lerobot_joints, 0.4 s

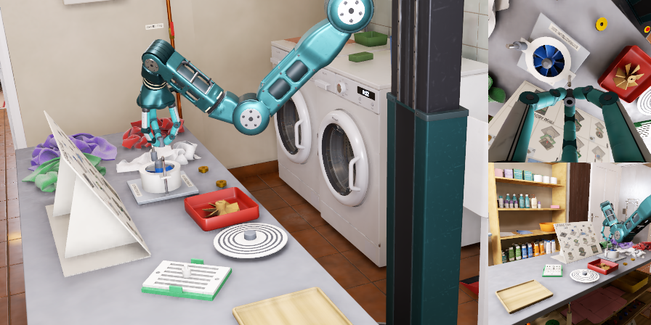R joints 13 39 95 -37 -109 -137, 539 -172 986, 0 0 -100, -23 97 0, 13, tips 0 -15 151, 13 7 151, -13 8 151. Torso joints 668. Base. Camera 625 1483 1514, -17 -92 -35, -98 20 -7
{"j1.pos": 13.2, "j2.pos": 39.2, "j3.pos": 95.0, "j4.pos": -37.5, "j5.pos": -109.4, "j6.pos": -137.1, "grip.pos": 9, "thumb_x.pos": 0.0, "thumb_y.pos": -14.6, "thumb_z.pos": 151.3, "index_x.pos": 12.8, "index_y.pos": 7.4, "index_z.pos": 151.0, "middle_x.pos": -13.4, "middle_y.pos": 7.7, "middle_z.pos": 151.1, "t1.pos": 668.1, "forward.pos": 0.0, "left.pos": 0.0, "turn_left.pos": 0.0}

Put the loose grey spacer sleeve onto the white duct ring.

{"j1.pos": 13.3, "j2.pos": 38.6, "j3.pos": 94.9, "j4.pos": -37.3, "j5.pos": -108.8, "j6.pos": -136.7, "grip.pos": 0, "thumb_x.pos": 0.0, "thumb_y.pos": -10.3, "thumb_z.pos": 149.4, "index_x.pos": 6.8, "index_y.pos": 3.9, "index_z.pos": 147.9, "middle_x.pos": -9.3, "middle_y.pos": 4.7, "middle_z.pos": 149.1, "t1.pos": 668.1, "forward.pos": 0.0, "left.pos": 0.0, "turn_left.pos": 0.0}
